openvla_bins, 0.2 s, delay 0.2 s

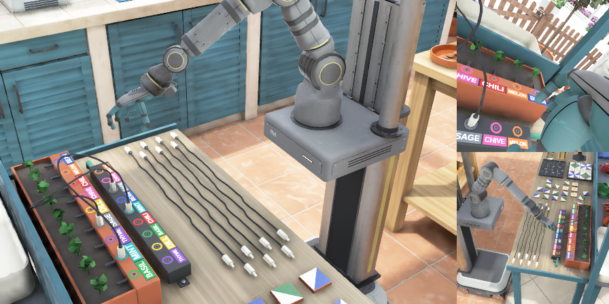R -255 -57 1303, -13 94 33, -98 -8 -16, 39, tips 13 4 96, 13 74 97, 5 37 62. Base. Camera 841, 0 -84 -54

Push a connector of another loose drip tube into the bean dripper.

121 119 151 154 118 128 122 128 128 128 128 128 128 128 128 128 128 128 128
